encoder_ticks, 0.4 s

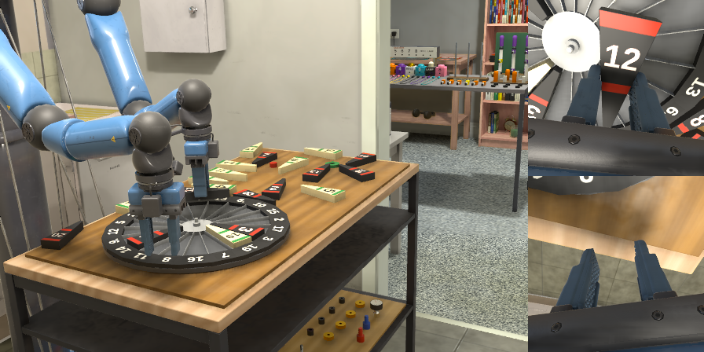R joints 7 43 58 0 -101 58, 668 -289 93, 0 1 -100, 91 42 0, 40. L joints -24 27 87 0 -114 51, 541 13 101, 1 0 -100, -45 89 0, 32. Torso joints 750. Base. Camera 1437 -1160 569, -50 82 -29, 86 51 -5
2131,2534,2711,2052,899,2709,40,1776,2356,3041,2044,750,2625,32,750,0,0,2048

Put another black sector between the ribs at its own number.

2173,2548,2651,2051,950,2785,40,1653,2347,3024,2045,774,2809,26,750,0,0,2048
